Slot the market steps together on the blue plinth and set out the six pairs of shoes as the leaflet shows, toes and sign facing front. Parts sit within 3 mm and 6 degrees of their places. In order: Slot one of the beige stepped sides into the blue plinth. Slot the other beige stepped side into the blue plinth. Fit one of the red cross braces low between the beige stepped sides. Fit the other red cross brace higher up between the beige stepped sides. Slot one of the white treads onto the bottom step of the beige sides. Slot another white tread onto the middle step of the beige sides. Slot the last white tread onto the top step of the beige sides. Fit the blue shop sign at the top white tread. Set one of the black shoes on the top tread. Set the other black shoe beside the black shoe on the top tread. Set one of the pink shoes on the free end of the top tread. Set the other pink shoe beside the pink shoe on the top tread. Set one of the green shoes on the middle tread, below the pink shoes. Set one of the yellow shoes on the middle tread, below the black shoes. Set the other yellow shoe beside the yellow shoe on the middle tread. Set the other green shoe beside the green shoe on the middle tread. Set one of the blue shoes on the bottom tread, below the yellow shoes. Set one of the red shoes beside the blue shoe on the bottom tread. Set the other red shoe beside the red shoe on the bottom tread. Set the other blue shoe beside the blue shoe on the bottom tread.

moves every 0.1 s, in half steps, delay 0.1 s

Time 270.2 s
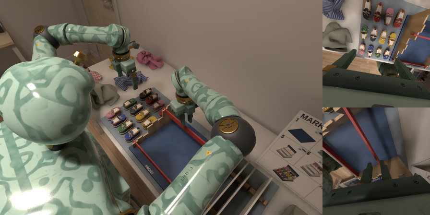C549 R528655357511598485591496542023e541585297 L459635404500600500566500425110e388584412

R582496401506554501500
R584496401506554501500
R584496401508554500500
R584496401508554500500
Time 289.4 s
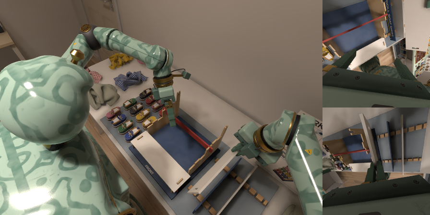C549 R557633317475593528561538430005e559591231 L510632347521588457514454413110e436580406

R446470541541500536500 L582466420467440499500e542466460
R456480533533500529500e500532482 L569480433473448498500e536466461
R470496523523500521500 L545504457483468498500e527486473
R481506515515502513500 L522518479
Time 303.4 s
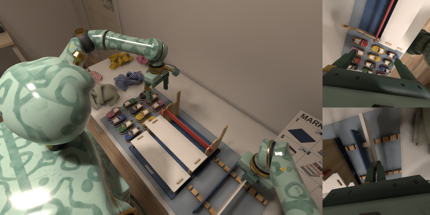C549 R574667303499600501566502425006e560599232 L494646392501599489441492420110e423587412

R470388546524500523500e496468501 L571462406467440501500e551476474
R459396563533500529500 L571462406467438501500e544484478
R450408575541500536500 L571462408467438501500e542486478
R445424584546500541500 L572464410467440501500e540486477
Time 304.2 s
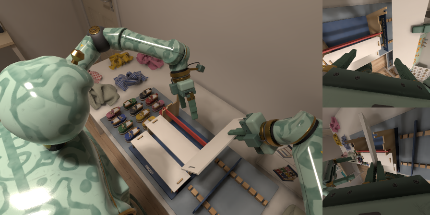C549 R556628330457576548550565443006e560596235 L526629351526585454526448419110e443580401

R480492531518502516500 L562476430473450500500
R484504520513500511500 L547492444481462498500
R491506512508500506500 L529510465489478496500
L516520480
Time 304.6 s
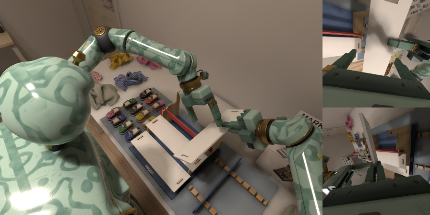C549 R552627336449565557542576451006e561602236 L539626337541577451550436442110e450577395

L506514492500498498500
hold
hold
hold
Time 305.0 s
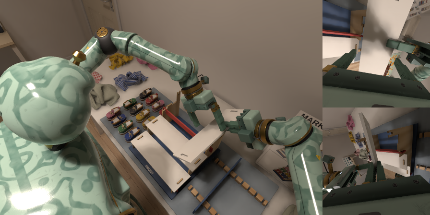C549 R552628337449564557542577451006e561603236 L540628335543576451551435443110e452578394

hold
hold
L506510492
L513522485500502502500
L514526482
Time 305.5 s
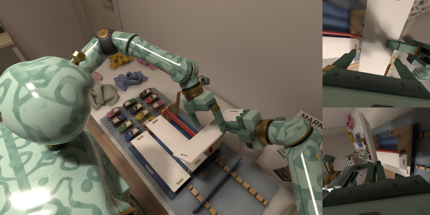C549 R552628337449564557542577451006e561603236 L541630334543576451551435443110e453578394

L513520485
L506512492
hold
L498498498
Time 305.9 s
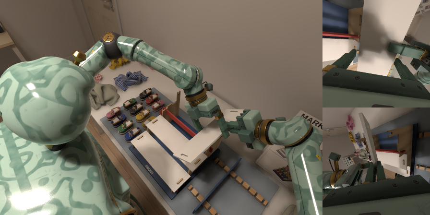C549 R552628337449564557542577451006e561603236 L543634332542577451551436443110e456581391

L498498498502500498460
L498498498502500498460
L498498500500500500460
L500498500500500500490
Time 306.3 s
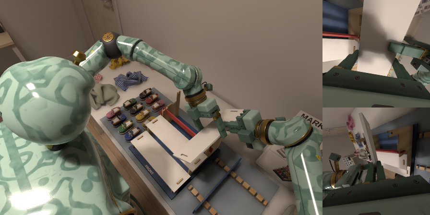C549 R552628337449564557542577451006e561603236 L543634332542576451550435443093e456581391

L500498500500500500490
L498498500500500500490
hold
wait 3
R498500498500500500520
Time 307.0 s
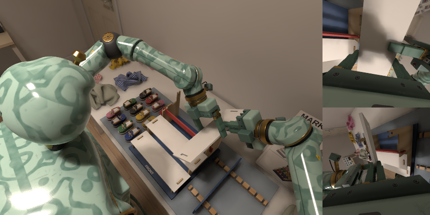C549 R552628337449564557542577451006e561603236 L543634332542576451551436443093e456581391

hold
L500498498
R500498500
hold
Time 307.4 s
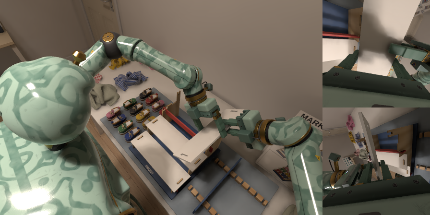C549 R552628337449564557542577451026e561603236 L543634332542576451551436443093e456581391

hold
hold
R509484486
R522470470498500498500 L498496500
R532474454490500490500 L493484506502504500500
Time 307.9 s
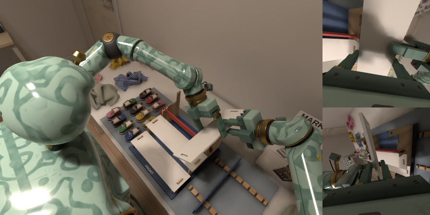C549 R553627336449564557542577451026e561602235 L543634332542576451551436443093e456581391

R536492442477500479500 L489474513506510499500e491486504
R541536429459500464500 L485484522514526499500e498500502
R547576417444500451500 L482504529522542499500e508516500
R549590417441500450500 L481516533525552500500e510520498
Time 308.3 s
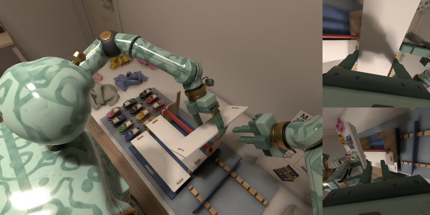C549 R561627324460580545552561440026e560597232 L541630335538579452544438435093e455580392

R546580422446500453500 L479518536527554500500
R534564435456500461500 L477518536528554498500
R526550451467500471500 L480520537530554497500
R516542470477498481500 L480520539530556497500
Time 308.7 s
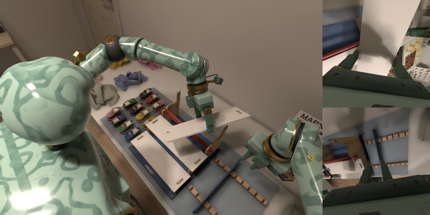C549 R570644308489599511564516425026e559592231 L537634342521587456513453413093e458584391

R508536482487498489500 L480518539529554500500
R502522489492500494500 L481518541529554500500
R501506496 L483518541530554497500
L483518541530554497500
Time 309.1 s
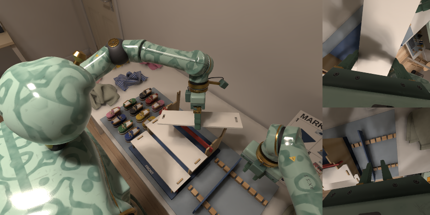C549 R573651303499600500566500424026e559593232 L533639351507595470474473407093e460586389

L483518541528552498500e502498498
L485518540529552500500
L486520538528550498500
L490534527520536497500
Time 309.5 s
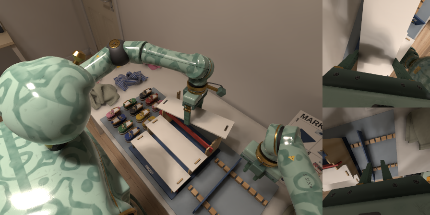C549 R573651303500600499566500424026e559592233 L530643360500599490439492421093e461586388

L493546516510520500500
L497554507504508501500
L498556502
L500548500
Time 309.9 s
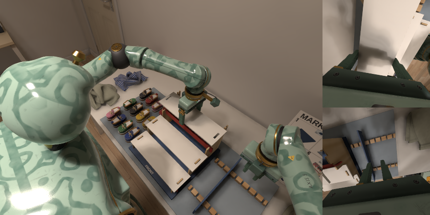C549 R573651303500600499566500424026e559592233 L528652364500600499425499434093e461592390

L500536500
L500518498
L498506498
hold
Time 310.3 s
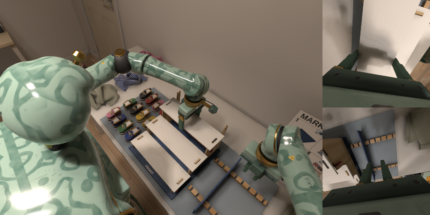C549 R573651303500600499566500424026e559592233 L529661364500600499425500434093e462597390

hold
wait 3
L505502505
L509506510
L508508506
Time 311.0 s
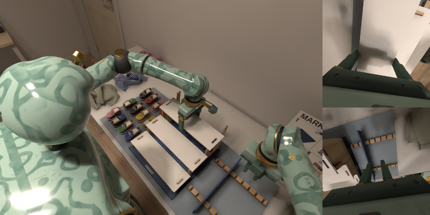C549 R573651303500600499566500424026e559592233 L529661365500600499425500434093e462597390

L502504502
L500506500
L498508500
hold
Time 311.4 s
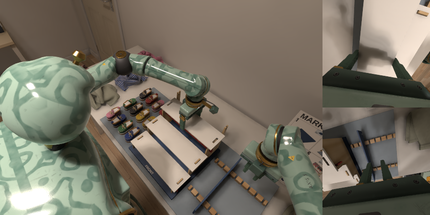C549 R573651303500600499566500424026e559592233 L530663366500600500425500434093e462599390

hold
hold
L500502498
L500506498
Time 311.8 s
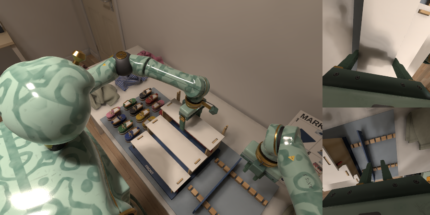C549 R573651303500600499566500424026e559592233 L530664366500600500425500434093e462599390

L500508500
L498508500
hold
hold
